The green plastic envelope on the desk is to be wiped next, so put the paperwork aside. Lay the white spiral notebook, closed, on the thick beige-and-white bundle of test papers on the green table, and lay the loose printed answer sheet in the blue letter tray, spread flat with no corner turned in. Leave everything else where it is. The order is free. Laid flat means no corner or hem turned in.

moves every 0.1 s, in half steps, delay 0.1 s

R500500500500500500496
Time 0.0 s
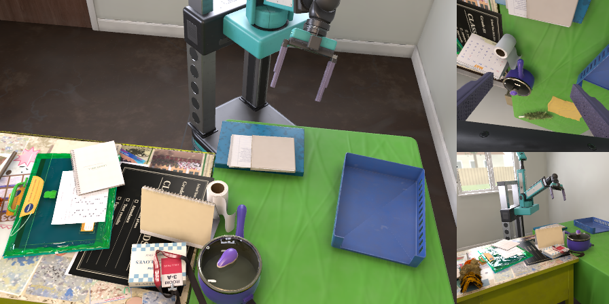C547 R558716512472578444596523484128e573672573

R488506500499506494500
R469514499497514484490
R445526497497526472500
R424538496496536460492
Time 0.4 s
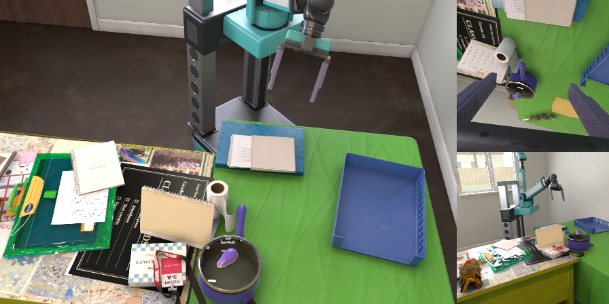C547 R554718511474579445596515476118e570673573

R414542496495542454500
R413542498495544454493
R417540501497546454500
R419540503497546454493
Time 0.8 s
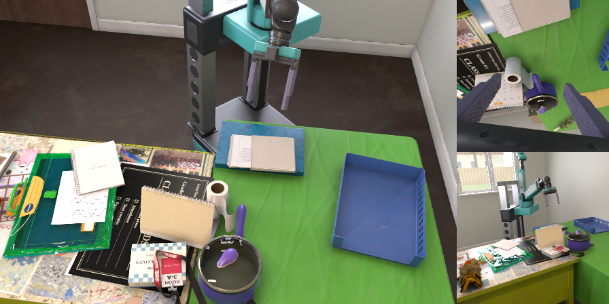C547 R535727511485585449583483448103e550677570

R422536505495544454500
R426534506493544455493
R429532510495546454500
R431530509494546452494
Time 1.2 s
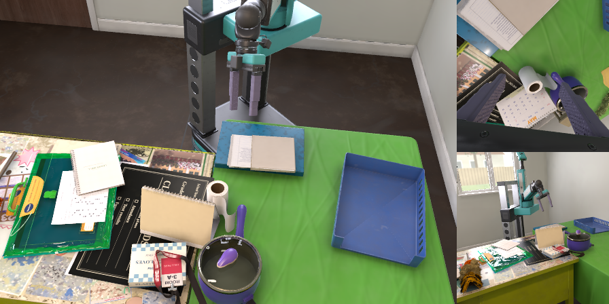C547 R519735512499586448551456426089e528682570

R433528511494544452500
R435528513495544454493
R437526512495544454500
R439524514494544452493
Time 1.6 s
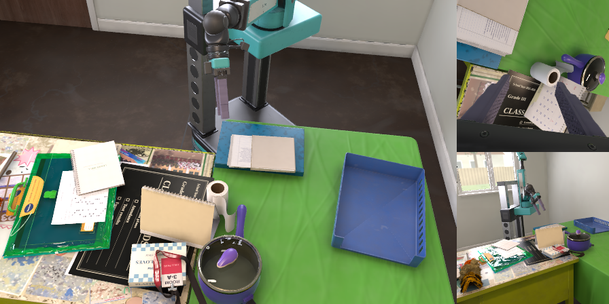C547 R504741514511582443505443418076e509689574

R442520516494542452500
R444520515494542452493
R444518515494542450500
R444518517496540450494
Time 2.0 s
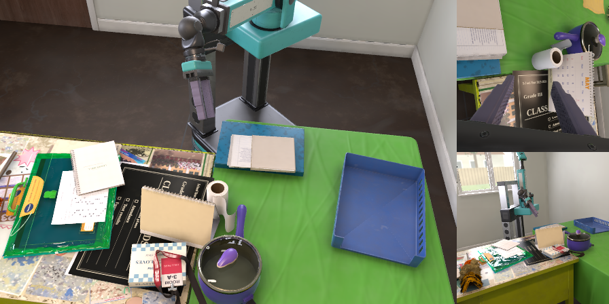C547 R492746517520573435459446427062e494698581

R444518517496540450500
R444516517494540450493
R444514519494540448500
R447514521494538448496
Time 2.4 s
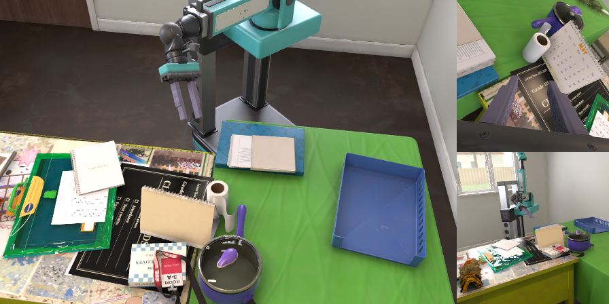C547 R480750520525562425422467447049e480707590

R447516523492536449500
R447516525491536447497
R447514525493536446500
R447516525493534446500
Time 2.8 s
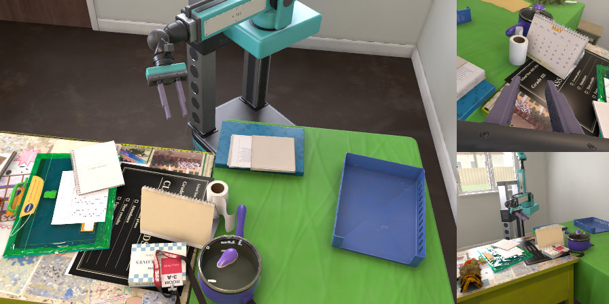C547 R468753525525547415404501472042e470718599

R448518527491534445500
R446518531489534445500
R449520533489532445500
R449522533489530445497
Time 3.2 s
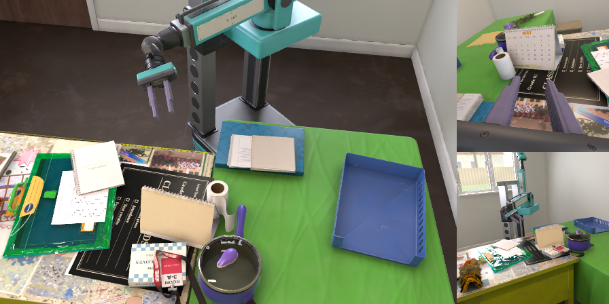C547 R456757532519531407409540495042e464730609

R445524533489530445500
R445528533487530443497
R439536534487528443500
R430544532487528443500
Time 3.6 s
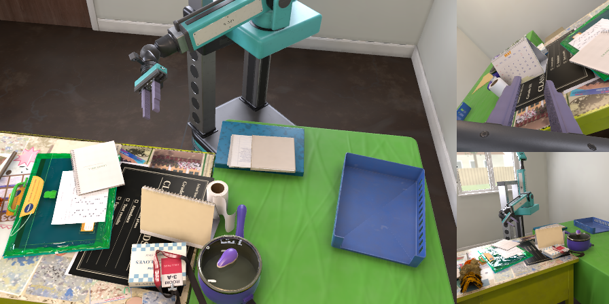C547 R443764540507515401438578508039e459746620

R422552529485526444500
R417558526483526446500
R412562522484524450500
R414562520486522452500
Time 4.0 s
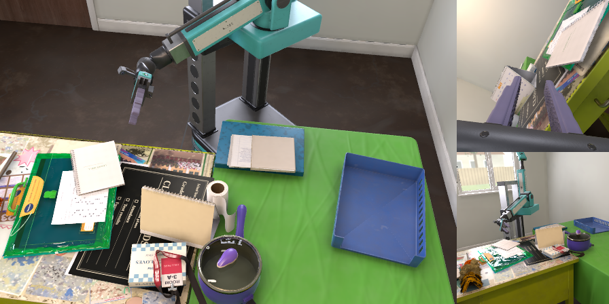C547 R427774545493505400472596506039e454759624

R428554518489518459500
R449540512491514471500
R471524507495508483500
R488508504499504494500
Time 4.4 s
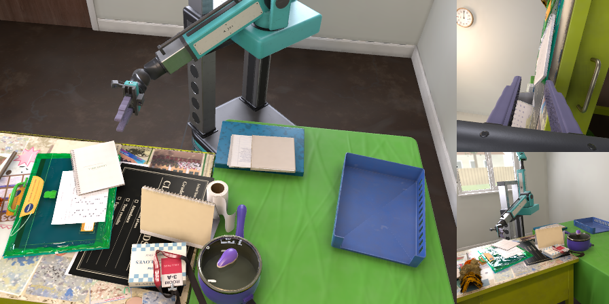C547 R413784548483500402499600500039e447773625

hold
hold
R499500496
R499504480
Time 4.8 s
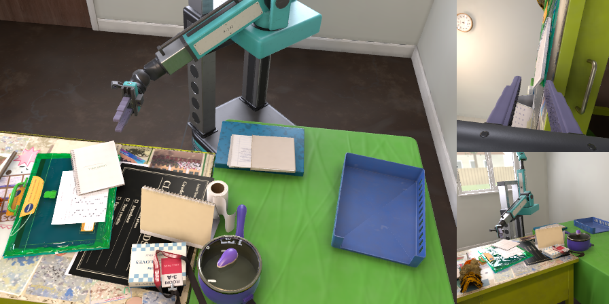C547 R413785548482500402500600500039e446774626

R498506462
R497508454
R495506456
R494502462
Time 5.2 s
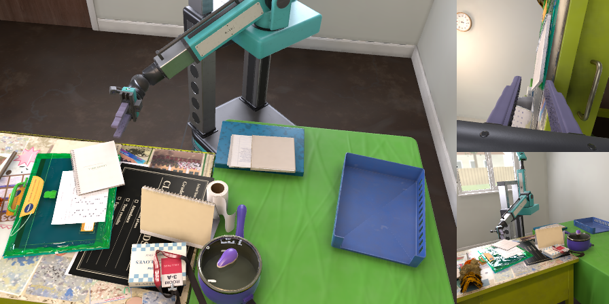C547 R412786541482500402500600500039e445775620

R494500464
R495500466
R495500466
R493500469
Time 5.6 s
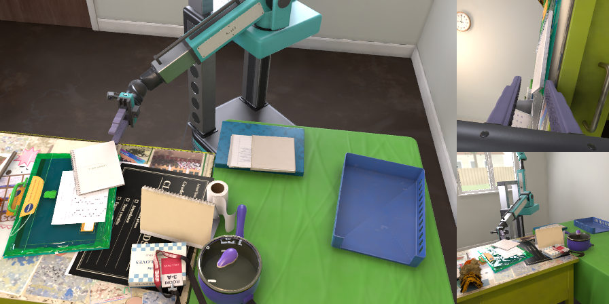C547 R411786533482500402500600500039e444776613

R494500473
R497500482
hold
hold
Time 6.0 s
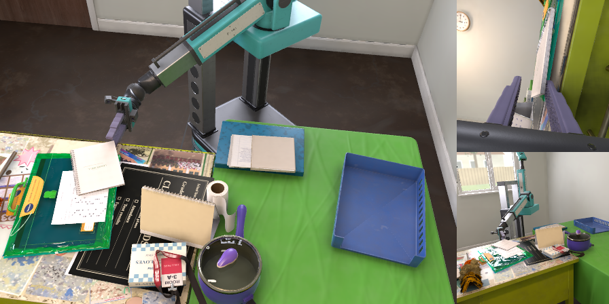C547 R410786528482500402500600500039e442776608

R500500502500500500461
hold
hold
hold
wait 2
